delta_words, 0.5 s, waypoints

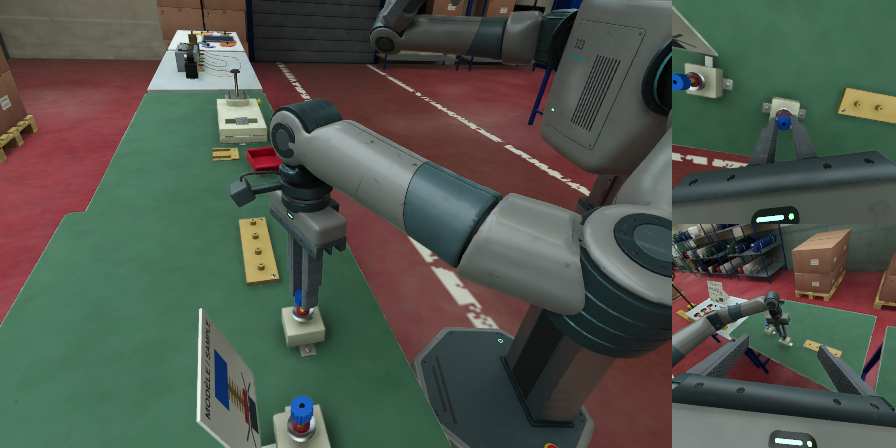R 153 29 775, -46 53 -72, -67 33 67, 128. L -24 412 432, 0 100 0, -57 0 82, 25. Camera 496, 3 54 84, 100 -6 0

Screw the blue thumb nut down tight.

R right 0 tipaway 0 L left 1 cw 4 close 10
